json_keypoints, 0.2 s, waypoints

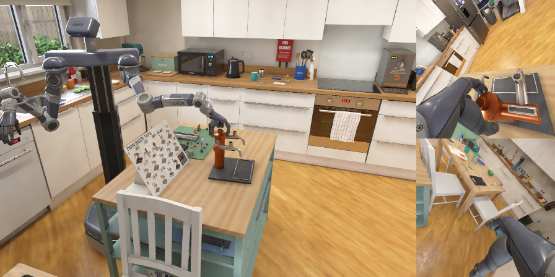R 330 -405 255, 0 0 -100, 100 0 0, 96, tips 15 -12 123, 21 106 124, 4 106 125, -13 107 122, -28 104 102. L 465 687 231, 0 -1 -100, 14 -99 1, 74, tips 15 -2 124, 24 -91 125, 7 -91 125, -10 -40 66, -22 -40 59. Base. Camera 1889 331 877, -89 18 -42, 20 98 0
{"right": {"points": [330.5, -404.9, 375.4, 272.2, -404.9, 255.5, 388.2, -404.8, 255.3], "thumb": [15.0, -12.0, 123.1], "index": [21.1, 105.6, 124.2], "middle": [4.0, 106.3, 125.3], "ring": [-12.5, 106.7, 121.6], "little": [-28.1, 104.3, 102.2]}, "left": {"points": [464.8, 687.2, 351.0, 471.6, 640.2, 231.3, 458.4, 732.9, 230.7], "thumb": [15.3, -2.4, 124.5], "index": [24.2, -91.2, 125.5], "middle": [6.7, -90.8, 125.4], "ring": [-10.2, -40.0, 65.9], "little": [-21.8, -39.6, 59.1]}, "base": [0.0, 0.0, 0.000]}

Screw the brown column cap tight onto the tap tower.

{"right": {"points": [330.7, -404.7, 375.5, 272.4, -404.5, 255.6, 388.4, -404.5, 255.3]}, "left": {"points": [463.0, 688.5, 351.5, 481.9, 644.9, 231.7, 445.0, 731.0, 231.2], "thumb": [15.7, -2.2, 124.5], "index": [24.2, -91.4, 125.5], "middle": [6.7, -90.9, 125.5], "little": [-21.7, -39.6, 59.0]}, "base": [-0.1, 0.1, 0.000]}
